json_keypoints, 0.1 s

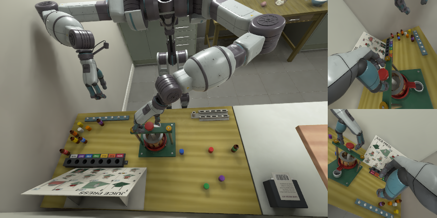R 539 -352 346, -1 0 -100, 100 -2 -1, 40, tips 21 28 153, 34 89 155, 9 88 154. L 708 -105 265, 0 -1 -100, -42 91 -1, 58, tips 21 -20 153, 34 -98 154, 9 -99 154. Base. Camera 1045 53 899, -55 -12 -82, -2 99 -13
{"right": {"points": [539.4, -351.6, 465.7, 508.4, -351.1, 345.9, 568.7, -352.2, 345.4], "thumb": [20.9, 27.8, 153.2], "index": [33.9, 88.6, 154.6], "middle": [9.2, 88.3, 154.5]}, "left": {"points": [708.0, -104.0, 384.5, 691.4, -69.5, 264.3, 724.1, -140.4, 264.8], "thumb": [20.9, -20.4, 153.2], "index": [34.0, -98.3, 154.4], "middle": [9.0, -99.5, 154.0]}, "base": [0.0, 0.0, 0.000]}

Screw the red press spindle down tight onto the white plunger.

{"right": {"points": [540.0, -352.0, 466.0, 508.9, -351.5, 346.2, 569.4, -352.7, 345.8], "thumb": [21.0, 27.8, 153.3], "index": [34.4, 88.4, 154.2]}, "left": {"points": [706.8, -104.3, 384.5, 680.9, -75.1, 264.3, 732.9, -135.5, 264.8], "thumb": [21.0, -18.4, 153.1], "index": [33.5, -98.2, 154.4], "middle": [8.9, -99.4, 154.5]}, "base": [0.0, -0.2, 0.000]}
